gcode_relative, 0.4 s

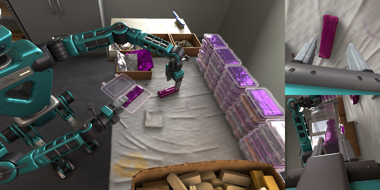R 417 287 134, 1 100 -1, 0 -1 -100, 37. L 509 586 100, 6 16 -98, 92 -39 0, 69. Camera 729 -4 698, -38 52 -77, 77 64 5

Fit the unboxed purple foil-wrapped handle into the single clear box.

T1 G91 G1 X0.0 Y0.0 Z0.0 A0.0 B0.0 C0.0 S32.1
T2 G91 G1 X0.4 Y6.6 Z-8.5 A-0.1 B0.0 C-0.5 S69.4
